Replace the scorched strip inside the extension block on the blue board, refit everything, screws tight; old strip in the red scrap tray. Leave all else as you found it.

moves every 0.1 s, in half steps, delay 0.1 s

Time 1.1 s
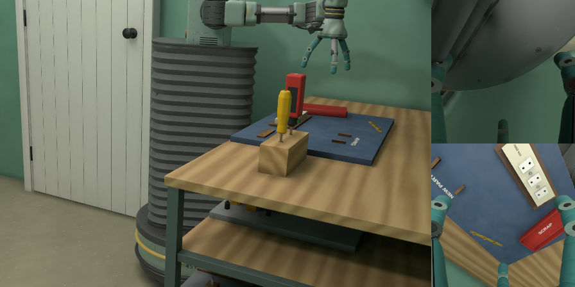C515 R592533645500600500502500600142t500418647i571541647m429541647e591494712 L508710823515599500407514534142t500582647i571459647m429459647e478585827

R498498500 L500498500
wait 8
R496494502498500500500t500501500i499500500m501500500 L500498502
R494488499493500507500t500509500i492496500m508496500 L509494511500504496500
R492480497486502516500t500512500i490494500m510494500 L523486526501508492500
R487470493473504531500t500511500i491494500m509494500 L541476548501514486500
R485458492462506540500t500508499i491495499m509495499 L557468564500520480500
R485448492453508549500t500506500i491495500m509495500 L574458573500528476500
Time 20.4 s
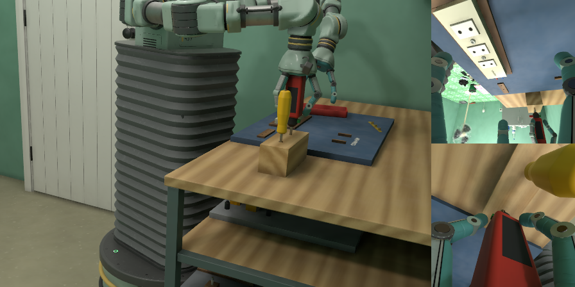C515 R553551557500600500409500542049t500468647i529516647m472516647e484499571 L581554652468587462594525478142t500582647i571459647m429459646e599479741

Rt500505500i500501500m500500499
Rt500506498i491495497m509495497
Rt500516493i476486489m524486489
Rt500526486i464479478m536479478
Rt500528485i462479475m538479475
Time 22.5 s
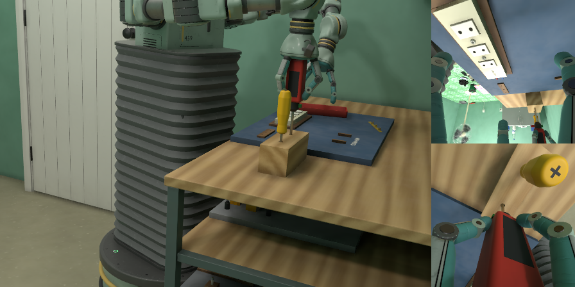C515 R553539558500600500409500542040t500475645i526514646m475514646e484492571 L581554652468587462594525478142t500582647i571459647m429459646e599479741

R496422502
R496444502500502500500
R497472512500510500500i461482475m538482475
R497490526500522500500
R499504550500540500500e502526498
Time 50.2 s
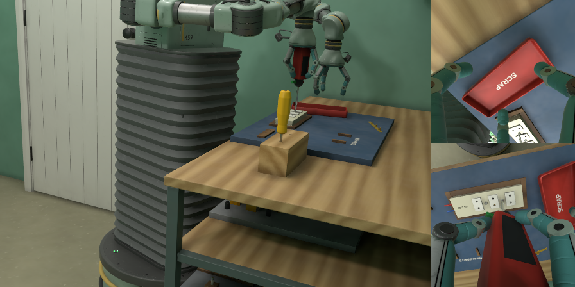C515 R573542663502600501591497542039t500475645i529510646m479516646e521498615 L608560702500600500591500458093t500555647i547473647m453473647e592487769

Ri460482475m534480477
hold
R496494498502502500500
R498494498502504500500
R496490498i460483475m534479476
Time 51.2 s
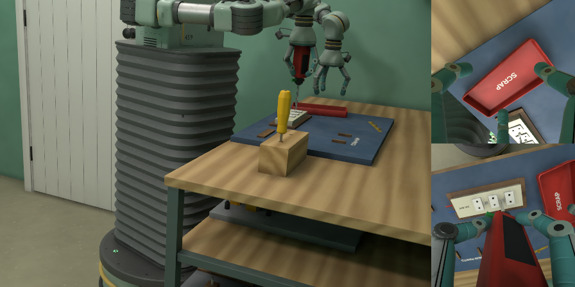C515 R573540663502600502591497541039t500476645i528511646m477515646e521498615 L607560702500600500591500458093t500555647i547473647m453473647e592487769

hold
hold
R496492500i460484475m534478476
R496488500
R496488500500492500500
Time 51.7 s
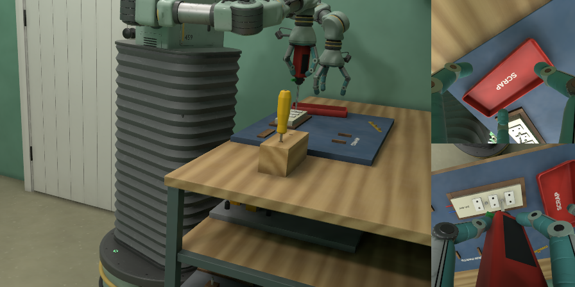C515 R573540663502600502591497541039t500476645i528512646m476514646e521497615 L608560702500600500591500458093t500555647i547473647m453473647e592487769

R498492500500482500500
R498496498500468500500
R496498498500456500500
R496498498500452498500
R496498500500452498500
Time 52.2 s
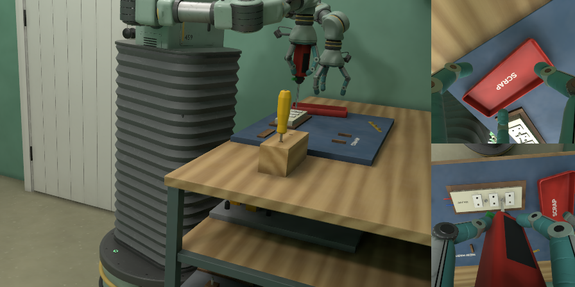C515 R573539663502600502583497556039t500476645i526514646m475513646e521496615 L608560702500600500591500458093t500555647i547473647m453473647e592487769

R498496500500462498500
R498496500500472500500
hold
R496496500500494500500
hold
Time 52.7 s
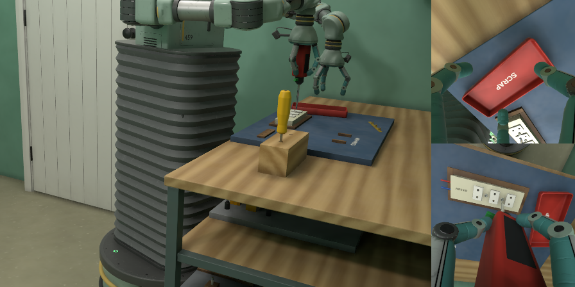C515 R573540663502600503564497577039t500476645i526514646m475513646e521494614 L608560702500600500591500458093t500555647i547473647m453473647e592487769

hold
hold
R496498498
R496504500
R494510501
R494512503
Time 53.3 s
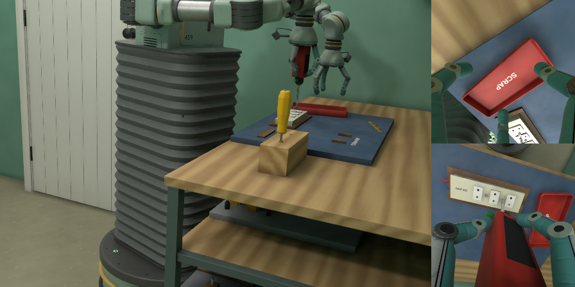C515 R573540662502600502564497577039t500476645i526514646m475513646e521494614 L608560702500600500591500458093t500555647i547473647m453473647e592487769

R496512500
R498512500i461484475
R498512500
hold
hold
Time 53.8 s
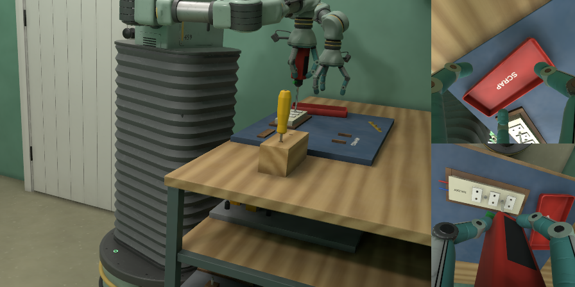C515 R573542663502600503564497577039t500476645i526514646m475512646e521496614 L607560702500600500591500458093t500555647i547473647m453473647e592487769

hold
Ri464481477m538482475
hold
Rm540483475
hold
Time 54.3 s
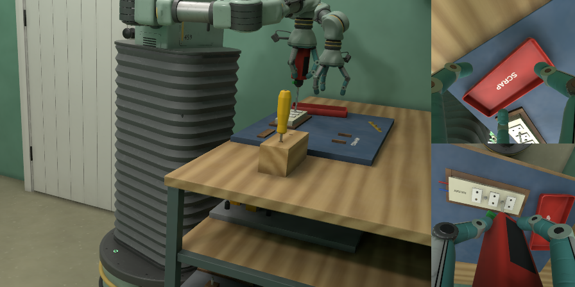C515 R573542663502600502565497576039t500476645i522517645m472510646e521496614 L607560702500600500591500458093t500555647i547473647m453473647e592487769

R500510498i468478478m542486475
hold
R500510498500494498500i470475478m543489475
hold
Rt500525487i471473478m545491475
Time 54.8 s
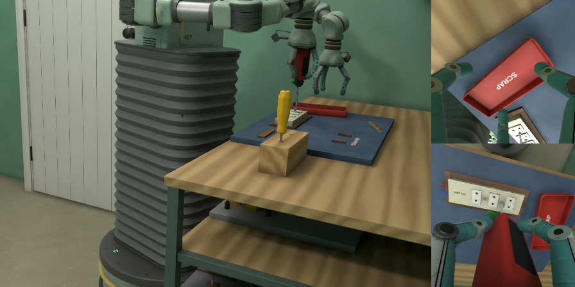C515 R572542663501600503566497575039t500476644i520519645m470508646e521496614 L607560702500600500591500458093t500555647i547473647m453473647e592487769

hold
Ri472472478m546492474
Ri472471477
hold
Ri473470477m547493474
R500512498
Rt499525487i473469477m547495474
hold
Rt499525487i473468476m548496473
hold
R500508500500502498500t499525487i474467476m548496473
R500504500500518498500
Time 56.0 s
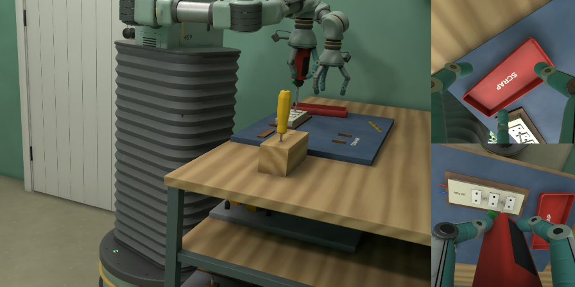C515 R573542663501600503567497574039t500476645i521517645m471509646e521496614 L607560702500600500591500458093t500555647i547473647m453473647e592487769

R500498500500530498500t499525487i474467476m549497472
R498494500498536498500t499525488i472471477
R498492502500526498500t499525487i470473477m546494473
R496492502500512498500t499525487i468476477m544492473
hold
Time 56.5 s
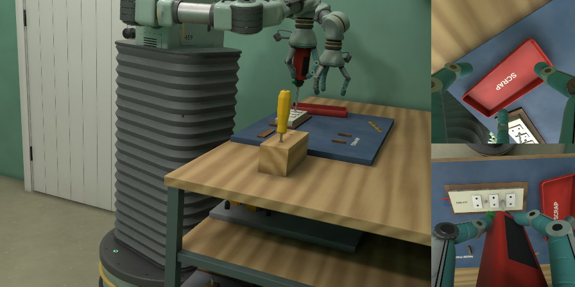C515 R573542662502600502584497554038t500476645i527509646m476515646e521497615 L608560702500600500591500458093t500555647i547473647m453473647e592487769

Rt499525487i465479477m542489474
hold
R496494502500496498500t499525487i465480477m541488474
R496494502500508498500
R496494502500524498500t499525487i464481477
R496494502500526498500
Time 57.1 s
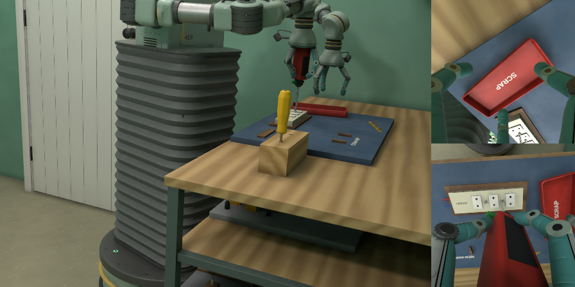C515 R573542663502600502585497552038t500476645i528509646m477515646e521497615 L608560702500600500591500458093t500555647i547473647m453473647e592487769

Rt499525487i462484476m539485474
Rt499524487m537483474
Rt499524487i460486476m537482474
hold
Ri459487476m536481474
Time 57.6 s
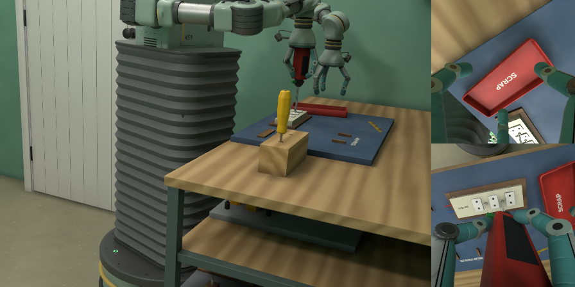C515 R573542663503600501591497542038t500477645i529508646m479517646e521498615 L608560702500600500591500458093t500555647i547473647m453473647e592487769

R496494498502504498500
R496494498502508498500t499523488i459488476m536480474
hold
R498492500i458489476m536479474
R498488500
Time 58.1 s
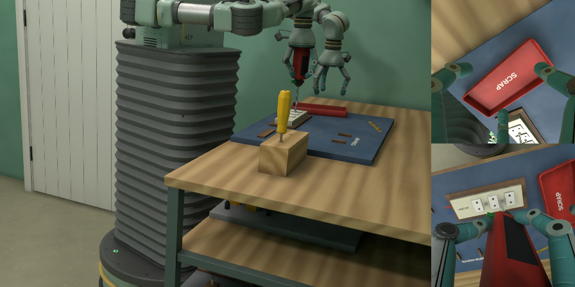C515 R573542663503600501592497540038t500477645i529509646m478517646e521498615 L607560702500600500591500458093t500555647i547473647m453473647e592487769

R498484500i458490476m536478473
hold
hold
hold
R496490500i458490475m537478473
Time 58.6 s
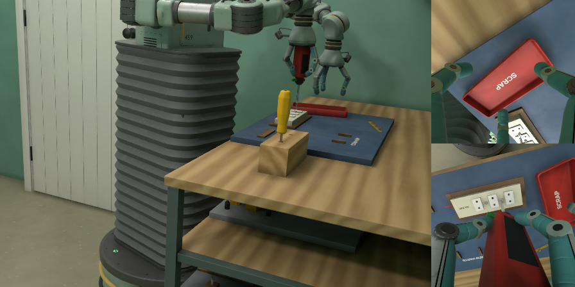C515 R573540663503600501592496539038t500477645i528510646m477515646e521497615 L608560702500600500591500458093t500555647i547473647m453473647e592487769

R496488500
R496488498500492500500
R496492498502482500500
R496496498502466500500i458489475m537479473
R496498498502454500500
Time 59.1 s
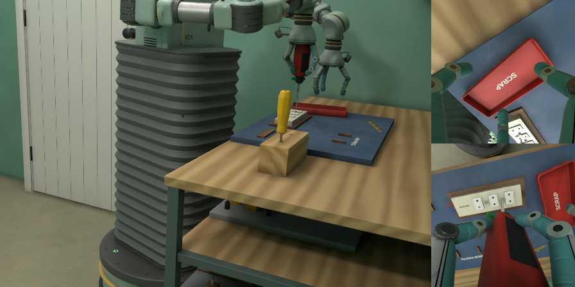C515 R573539663503600502590496543038t500477645i526512646m475514646e521496614 L608560702500600500591500458093t500555647i547473647m453473647e592487769

R496498498500448500500
R496496496500450500500t500522489i460488476m540480472
R496496498502460500500
R496496498502472500500
Ri462486476m541482473
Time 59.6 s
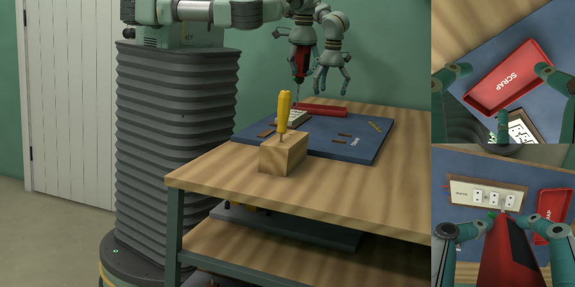C515 R573539662502600504569496573038t500477645i524514646m473512646e520494613 L608560702500600500591500458093t500555647i547473647m453473647e592487769

R496496498500494498500
hold
hold
hold
R496498500
R494502503m542483473
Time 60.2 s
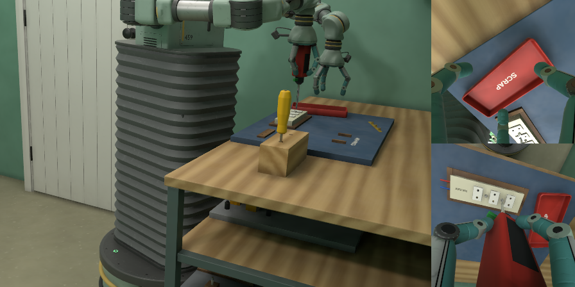C515 R573540662502600504564495577038t500477645i524514646m473512646e520494613 L608560702500600500591500458093t500555647i547473647m453473647e592487769

R494508503
R494510503
R496512500t500521490i462485476m541484474
R496512500
R498512502
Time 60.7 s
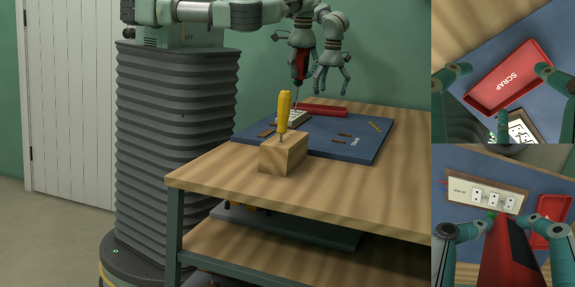C515 R572542663502600504564495577038t500477645i524514646m473512646e520496613 L607560702500600500591500458093t500555647i547473647m453473647e592487769

R498512502
hold
hold
R498510500500500500500
Rt500524486i468477477m541484475
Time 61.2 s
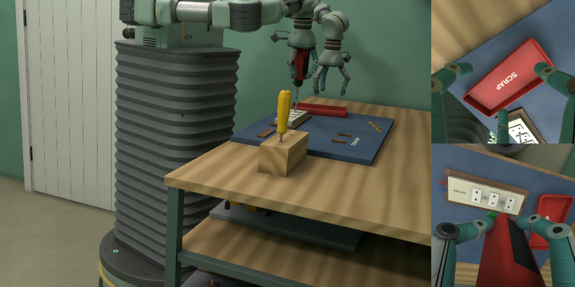C515 R572542663502600504564496577038t500477645i522516646m471510646e520496613 L607560702500600500591500458093t500555647i547473647m453473647e592487769

Rt500524487i470475477m542486475
hold
Rt500523487i471473477m544488475
hold
Ri472472477m545490475
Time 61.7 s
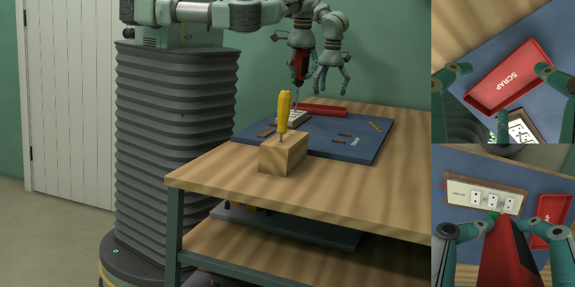C515 R572542663502600505566495575038t500478644i520518645m469508646e520496613 L607560702500600500591500458093t500555647i547473647m453473647e592487769

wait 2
Ri473471477m546491475
hold
R500512498i473470477m546492475
hold
Rt499523487m547493474
Rt499523487i474469476
hold
Rt499523487m547494474
hold
R498510500498498498500t499523487i474468476m548495474
R498506500498514498500
R498500500498528498500
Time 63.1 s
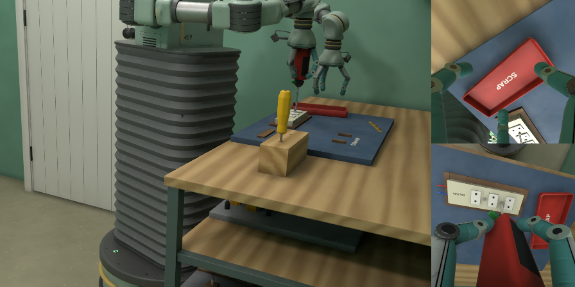C515 R572542663502600504568495573038t500478644i521516646m470509646e520496613 L607560702500600500591500458093t500555647i547473647m453473647e592487769

R498496500498536500500
R496494500500530500500
R496494502500516498500
Rt499524487i467475475m542489474
R494494503
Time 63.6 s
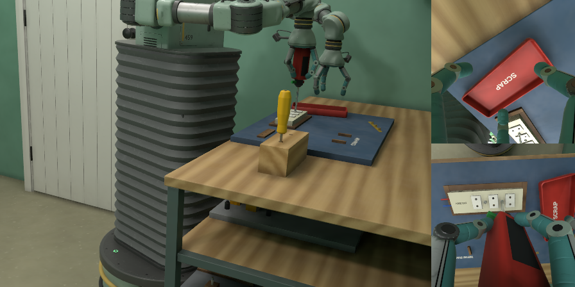C515 R573542662503600503584496555037t500477644i527510646m475514646e520497613 L608560702500600500591500458093t500555647i547473647m453473647e592487769

Rt499524487i466477476m541488475
hold
R496494500500506500500t499524487i465478476m540487475
R496494500500522500500
R496494500502526500500
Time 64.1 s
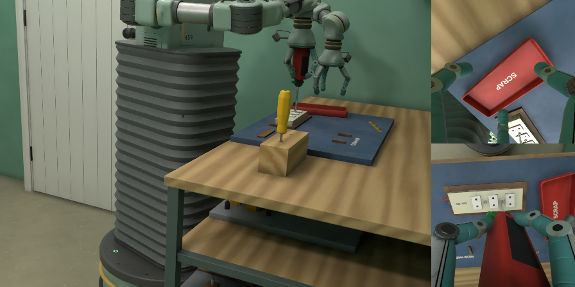C515 R572542663503600502585496553037t500477644i527510646m476514646e520497614 L608560702500600500591500458093t500555647i547473647m453473647e592487769

R496494502502518500500t499524487i463480475m538485475
Rt499524487i462483475m536483476
hold
Ri461484475m535481476
Ri460485475
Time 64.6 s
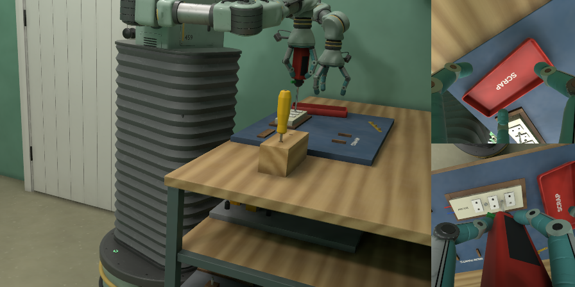C515 R572542663503600502591496542037t500477644i529508646m478516646e521498614 L608560702500600500591500458093t500555647i547473647m453473647e592487769

R496496500502504500500
R496496500502512500500i460486475m535480476
R496494500502514500500
R496492500i459486475m534479476
R496490500
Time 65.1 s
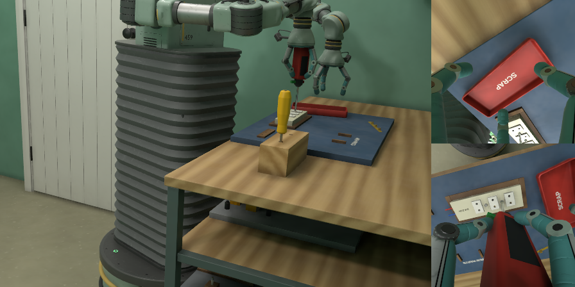C515 R572542663503600502593496537037t500477644i528509646m477515646e521498614 L607560702500600500591500458093t500555647i547473647m453473647e592487769

R496486500i459487475m534479476
R496486498
hold
Ri459487475m534479476
hold
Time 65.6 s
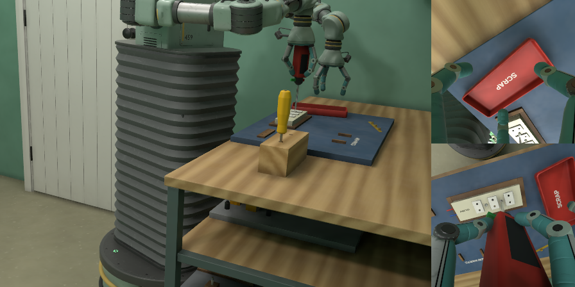C515 R572540663503600502593496536037t500477644i527511646m476514646e521497614 L607560702500600500591500458093t500555647i547473647m453473647e592487769

hold
R496492500
R496488500
R498488500500492498500i460486475m536479476
R498492500500480498500
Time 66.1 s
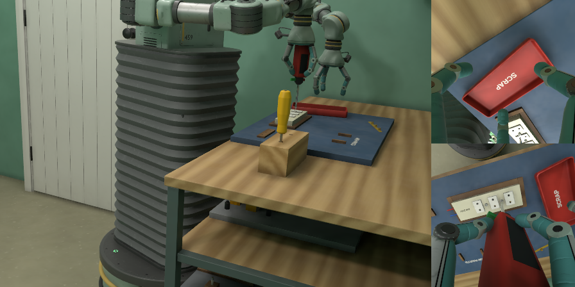C515 R572540663503600502593496536037t500478644i525513646m474513646e521497614 L608560702500600500591500458093t500555647i547473647m453473647e592487769

R498496498500464500500
R498498496500450500500m538481475
R500498496500444498500
R498496496502446498500
R498496498502458500500
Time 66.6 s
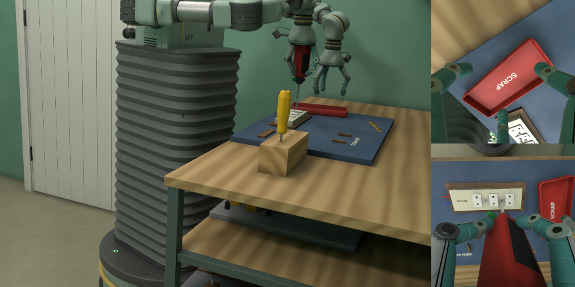C515 R573540662503600503579495561037t500478644i523514646m472511646e520495613 L608560702500600500591500458093t500555647i547473647m453473647e592487769

R498496498500470500500
R498496500500484500500t500523488i463484475m540483475
R496494500
hold
hold
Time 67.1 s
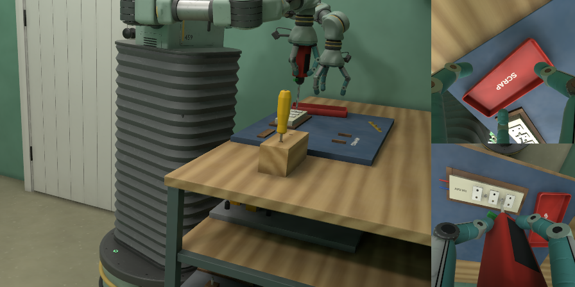C515 R573540662502600505564495577037t500478644i523514646m472511646e520493613 L608560702500600500591500458093t500555647i547473647m453473647e592487769

hold
R491496489
R486498477
R478500462
R475500454
R477498456
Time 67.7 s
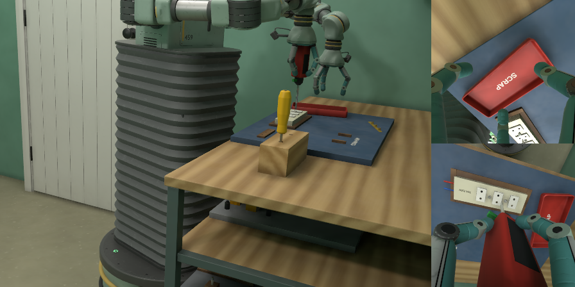C515 R571540659502600505564495577037t500478644i524514646m472511646e518494609 L608560702500600500591500458093t500555647i547473647m453473647e592487769

R483498468500498500500i463483475m540484475
R488496483
hold
hold
hold
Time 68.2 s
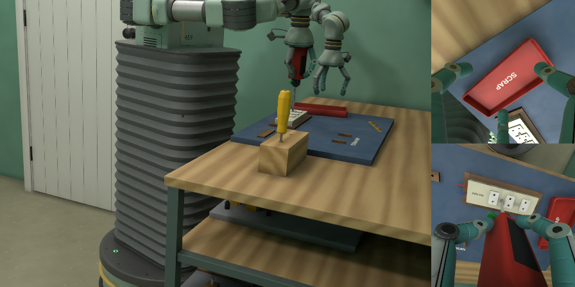C515 R568540652502600505563495577037t500478644i524514646m473511646e515494603 L607560702500600500591500458093t500555647i547473647m453473647e592487769

hold
R496496498
R494502501
R494506503
R494510503500500498500
R496510502
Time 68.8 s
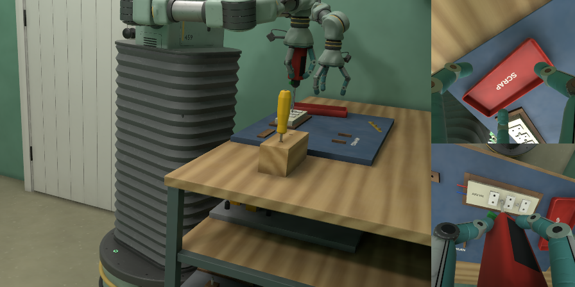C515 R568541652502600505563495577037t500478644i524514646m473511646e515495603 L607560702500600500591500458093t500555647i547473647m453473647e592487769

R496512500
R498512500
R498514500
hold
R498512500
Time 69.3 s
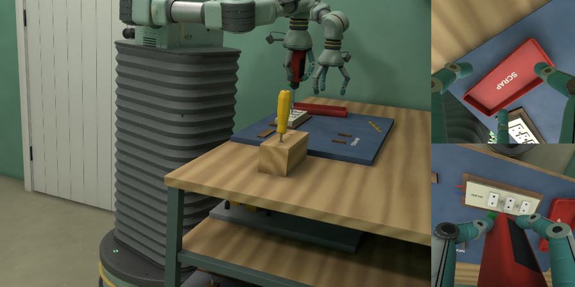C515 R567543652503600505563494577037t500478644i524514646m473511646e515496603 L607560702500600500591500458093t500555647i547473647m453473647e592487769

Rt500524487i465480476m539482475
hold
R498512500
hold
hold
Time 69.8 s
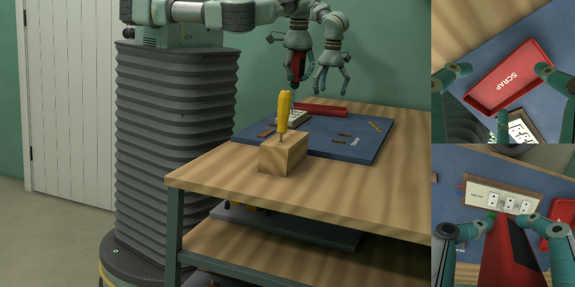C515 R568542653503600504563494577037t500477644i524513646m473511646e515496603 L607560702500600500591500458093t500555647i547473647m453473647e592487769

hold
R498512500
R498510500
hold
R498510500
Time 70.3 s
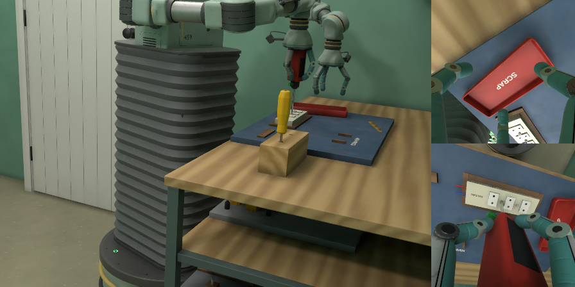C515 R568542653503600504563494577037t500477644i524513646m473511646e515496603 L607560702500600500591500458093t500555647i547473647m453473647e592487769

R498510500500500500500
hold
R498510500
hold
R496508498
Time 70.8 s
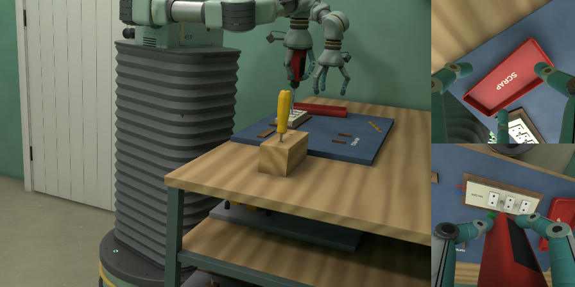C515 R568542653503600504563495577037t500477644i524513646m473511646e515496603 L607560702500600500591500458093t500555647i547473647m453473647e592487769

hold
hold
R498510500
hold
hold
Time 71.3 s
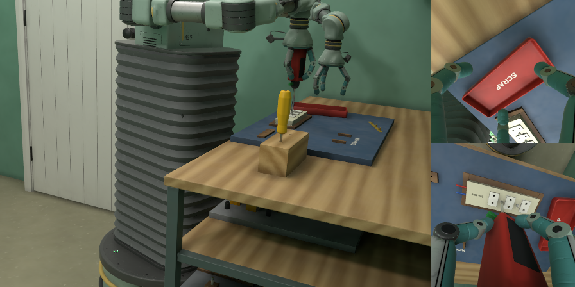C515 R568542652503600504563495577037t500477644i524513646m473511646e515496603 L607560702500600500591500458093t500555647i547473647m453473647e592487769

hold
hold
hold
R496510500
hold
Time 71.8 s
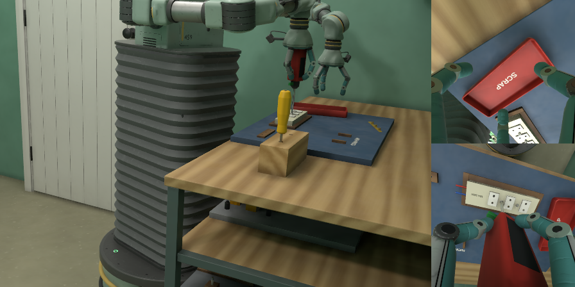C515 R568542653503600504563495577037t500477644i524513646m473511646e515496603 L607560702500600500591500458093t500555647i547473647m453473647e592487769

hold
hold
hold
hold
R498508498
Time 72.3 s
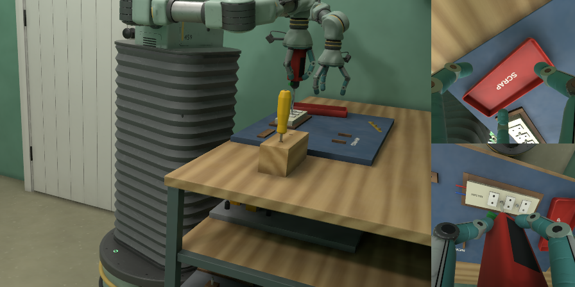C515 R568542653503600504563495577037t500477644i524513646m473511646e515496603 L607560702500600500591500458093t500555647i547473647m453473647e592487769

hold
hold
R496510500
hold
hold
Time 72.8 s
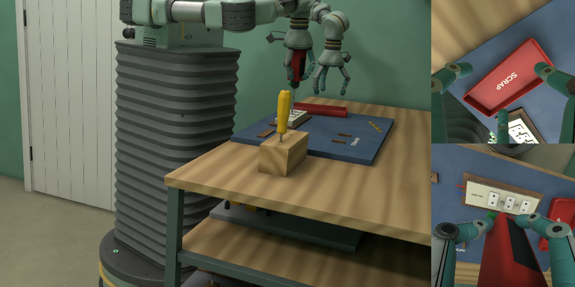C515 R568542652503600504563495577037t500477644i524513646m473511646e515496603 L607560702500600500591500458093t500555647i547473647m453473647e592487769

R498508500
hold
hold
hold
hold
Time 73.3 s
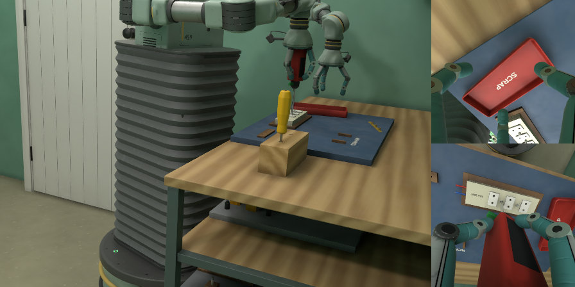C515 R568542653503600504563495577037t500477644i524513646m473511646e515496603 L607560702500600500591500458093t500555647i547473647m453473647e592487769

R496502498
R496494500 L496498498
R496486500 L487498489
R496476500 L475498476
R493466493 L459500458
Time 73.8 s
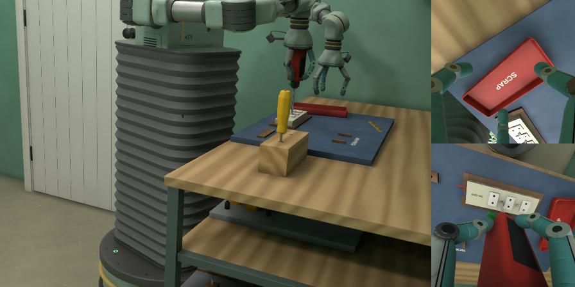C515 R568542653503600504563495577037t500477644i524513646m473511646e515495603 L607561701500600500591500458093t500555647i547473647m453473647e592487769

R488464483 L444500444
R475472456 L430502429
R465484431 L423504420
R454492406 L421506416e528492405
R449494397 L421504414500498500500e523490395
